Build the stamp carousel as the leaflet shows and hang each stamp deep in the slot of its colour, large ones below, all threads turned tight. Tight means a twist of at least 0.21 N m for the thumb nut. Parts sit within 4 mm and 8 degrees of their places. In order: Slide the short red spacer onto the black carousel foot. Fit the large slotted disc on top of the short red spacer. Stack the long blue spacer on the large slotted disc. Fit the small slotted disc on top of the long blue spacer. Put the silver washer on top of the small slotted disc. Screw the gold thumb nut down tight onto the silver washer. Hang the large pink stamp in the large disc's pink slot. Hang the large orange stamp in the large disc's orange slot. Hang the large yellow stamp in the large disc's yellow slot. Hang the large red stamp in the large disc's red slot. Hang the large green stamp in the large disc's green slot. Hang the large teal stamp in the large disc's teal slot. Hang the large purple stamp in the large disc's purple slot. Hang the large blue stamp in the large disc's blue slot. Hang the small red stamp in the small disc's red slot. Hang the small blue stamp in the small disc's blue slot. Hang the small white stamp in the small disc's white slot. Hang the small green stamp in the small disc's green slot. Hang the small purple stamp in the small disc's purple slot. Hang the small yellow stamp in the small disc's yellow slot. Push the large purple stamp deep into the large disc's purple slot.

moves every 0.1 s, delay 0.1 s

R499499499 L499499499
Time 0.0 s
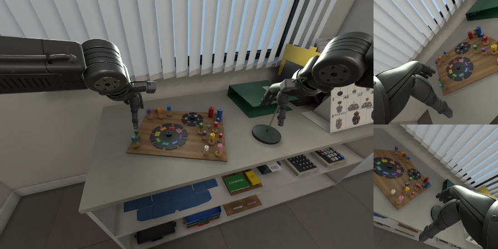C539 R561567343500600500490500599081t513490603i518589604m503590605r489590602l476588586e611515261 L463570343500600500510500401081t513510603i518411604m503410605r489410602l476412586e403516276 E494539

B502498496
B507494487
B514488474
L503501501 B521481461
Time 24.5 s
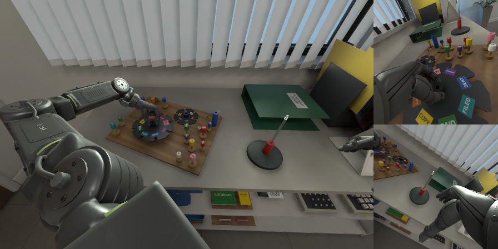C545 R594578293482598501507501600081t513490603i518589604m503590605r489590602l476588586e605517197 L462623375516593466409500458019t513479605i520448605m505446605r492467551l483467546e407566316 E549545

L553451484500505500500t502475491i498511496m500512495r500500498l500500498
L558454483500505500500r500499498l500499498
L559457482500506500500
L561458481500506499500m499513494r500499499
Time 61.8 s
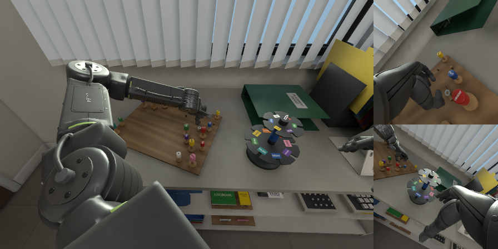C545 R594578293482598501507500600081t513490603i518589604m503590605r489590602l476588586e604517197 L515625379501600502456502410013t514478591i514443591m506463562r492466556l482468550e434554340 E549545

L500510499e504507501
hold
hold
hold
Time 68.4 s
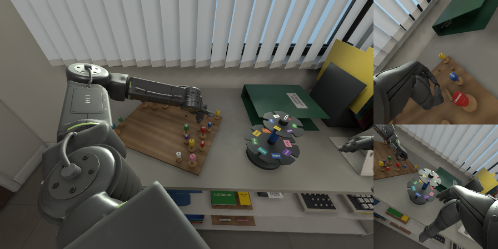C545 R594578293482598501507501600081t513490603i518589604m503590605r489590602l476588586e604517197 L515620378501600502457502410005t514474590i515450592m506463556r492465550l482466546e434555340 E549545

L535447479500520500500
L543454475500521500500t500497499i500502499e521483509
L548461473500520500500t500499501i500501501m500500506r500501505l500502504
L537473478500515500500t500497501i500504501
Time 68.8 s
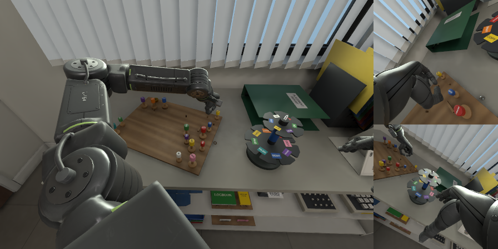C545 R594578293482598501507500600081t513490603i518589604m503590605r489590602l476588586e604517197 L526604372501600502438502421000t515471589i516453591m506463556r492465551l482466546e435552341 E549545

Lt500497501r500501504l500501504
Lt500496501i501504500
L502497497t500496500
Lt500496500
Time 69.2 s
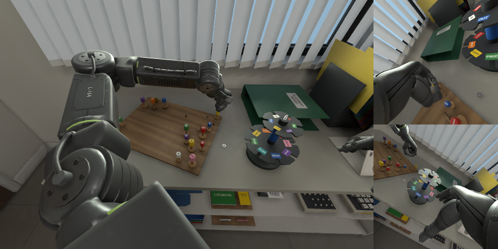C545 R594578293482598501507500600081t513490603i518589604m503590605r489590602l476588586e604517197 L533599368501600502431502428000t515467591i516457592m506463562r492466555l482467550e441549343 E549545

Lt500499499i500502499
Lt500498498i500504497m500500498r500500498l500500498
L500503497500502500500i500503498
L503513492500508500500t500503500i500497500m500500499r500500499l500500499
L506525486500514500500t500509501i499488501m500500501r500500501l500500501
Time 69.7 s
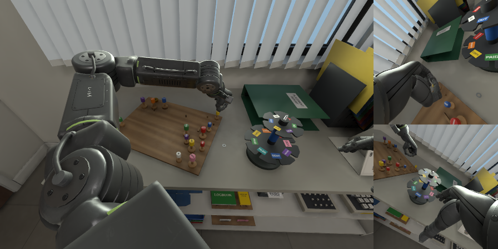C545 R594578293482598501507500600081t513490603i518589604m503590605r489590602l476588586e604517197 L534599368501600502430502428000t514467590i516458591m506463561r492466554l482467549e441549343 E549545

L509535483500519500500t500513501i498485500r500500502
L510540482500521500500i498488500m499500502
L510543482500522499500
L509544482500522499500
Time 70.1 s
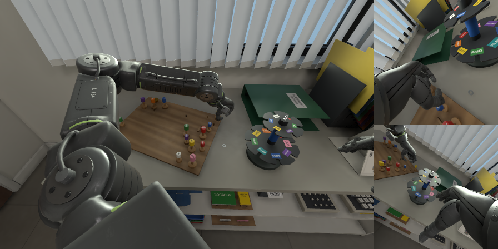C545 R594578293482598501507500600081t513490603i518589604m503590605r489590602l476588586e604517197 L536608363501600501419502441012t514478591i514444592m506463562r492466555l482467550e442551344 E549545

L509544482500522499500
L509543482500522499500t500500499e516508506
L508538484500520499500
L506533487500517499500
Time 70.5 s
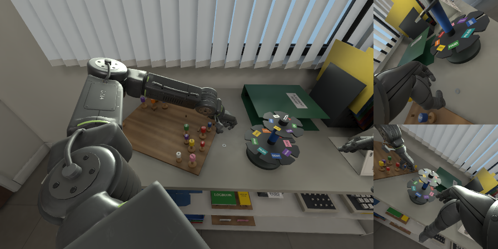C545 R594578293482598501507500600081t513490603i518589604m503590605r489590602l476588586e604517197 L539622358502600501408502462015t514480591i514442592m505463563r492466556l482467550e446554345 E549545

L504525490500513500500
L503518493500509500500
L502512495500506500500
L501508497
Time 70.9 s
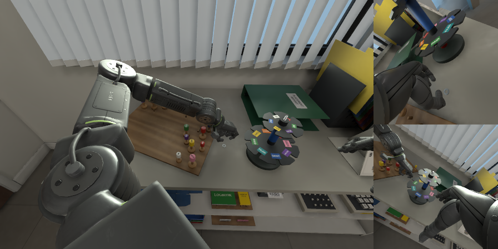C545 R594578293482598501507500600081t513490603i518589604m503590605r489590602l476588586e604517197 L541631355502600500403502477014t514480590i514442592m505463563r492466556l482467550e450556346 E549545

hold
hold
hold
hold
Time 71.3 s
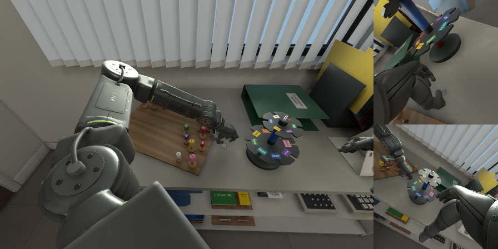C545 R594578293482598501507500600081t513490603i518589604m503590605r489590602l476588586e604517197 L541634354502600500402502480014t514480590i514442592m505463563r492466556l482467550e451557346 E549545

L499505499
L499512499
L499515499
L500515499
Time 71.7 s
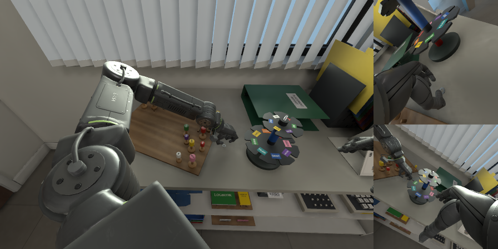C545 R594578293482598501507500600081t513490603i518589604m503590605r489590602l476588586e604517197 L541636355502600500402502480014t514480590i514442592m505463563r492466556l482467550e451557346 E549545

L500512499
L500510499
L499508499
L499506498
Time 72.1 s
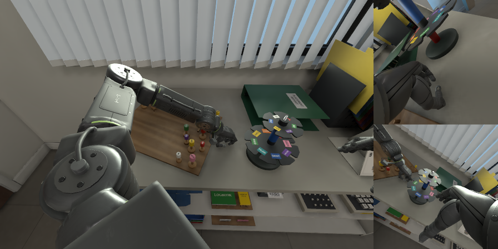C545 R594578293482598501507500600081t513490603i518589604m503590605r489590602l476588586e604517197 L541640355502600500402502480014t514480590i514442592m505463563r492466556l482467550e452559346 E549545

hold
hold
L500501499i500499500
hold
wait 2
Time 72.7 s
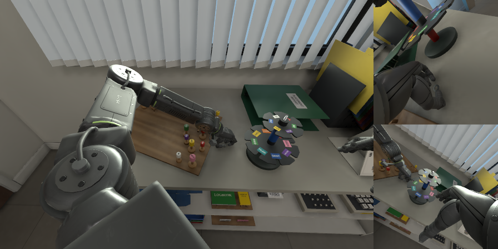C545 R594578293482598501507500600081t513490603i518589604m503590605r489590602l476588586e604517197 L541641355502600500402502480014t514480590i514442591m505463563r492466556l482467550e453560346 E549545

Lt500496501i500504501
hold
Lt500496500i500505500
Lt500497500i500505500
L499500499i500505500
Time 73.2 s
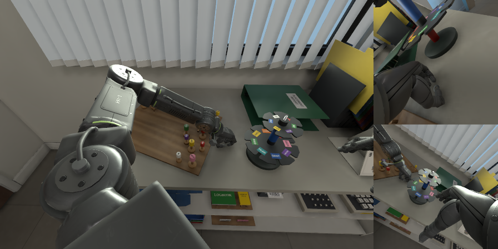C545 R594578293482598501507500600081t513490603i518589604m503590605r489590602l476588586e604517197 L541641355502600500402502480009t514476590i515445591m505463563r492466556l482467550e453560347 E549545

Lt500498500i500505500
L499500499t500498500i500505500
Lt500498500i500505500
L500501499t500497500i500505500
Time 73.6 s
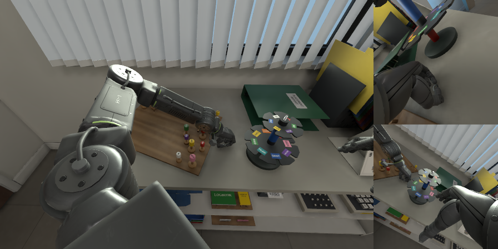C545 R594578293482598501507500600081t513490603i518589604m503590605r489590602l476588586e604517197 L541641355502600500402502480003t514473590i515451591m505463563r492466556l482467550e453560346 E549545

Li500504500
Lt500497500i500504500
L499500499t500496500i500504500
hold
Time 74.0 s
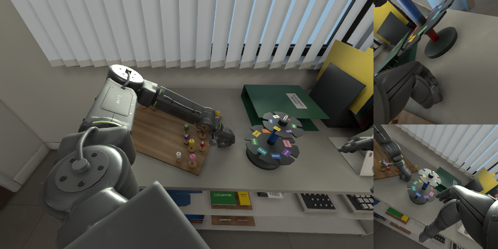C545 R594578293482598501507500600081t513490603i518589604m503590605r489590602l476588586e604517197 L541641355502600500402502480000t514470590i516456591m505463563r492466556l482467550e453560346 E549545

Lt500496500
L500501499t500496500
hold
L500500499t500498500i500500501
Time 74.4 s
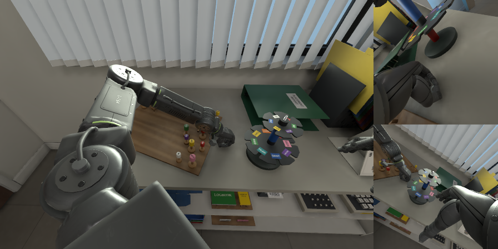C545 R594578293482598501507500600081t513490603i518589604m503590605r489590602l476588586e604517197 L541641355502600500402502480000t514467590i516457591m505463563r492466556l482467550e453560346 E549545

Lt501498499i501503499m500500499r500500499
Lt501496497i501505497m500500497r500500497l501500498
L500501499
Lm500500497
Lm500500497r500500498l501500498
Lt501495498r500500498
Lm500500497r500500498l500500498
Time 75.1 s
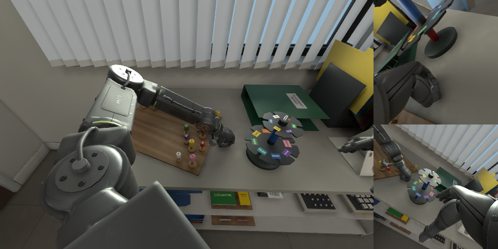C545 R594578293482598501507500600081t513490603i518589604m503590605r489590602l476588586e604517197 L541641354502600500402502480000t514467590i516458590m505463558r492466552l483467547e453560346 E549545

Lr500500498l500500498
Lm500500498r500500498
Lm500500498r500500498l500500498
Lt501497499i501502499l500500499
L499499499t500504501i499495500m500500502r500500501l500500501
Lt500511501i498486501m500500507r500500504l500500503
L500498499t500513501i498484501m500500508l500500505
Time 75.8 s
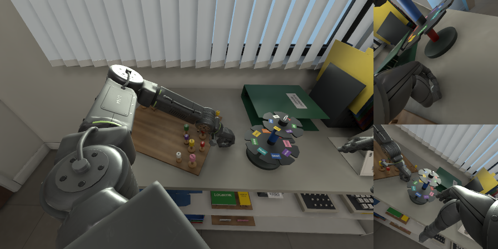C545 R594578293482598501507500600081t513490603i518589604m503590605r489590602l476588586e604517197 L541641354502600500402502480000t514467590i517457591m505463555r492467549l482467544e453560346 E549545

L500498499t499513501i498488501m500501504
L500498499t499510501m500500502r500500502
L500494499t500507500l500500501
L500488499r500500502l500500501
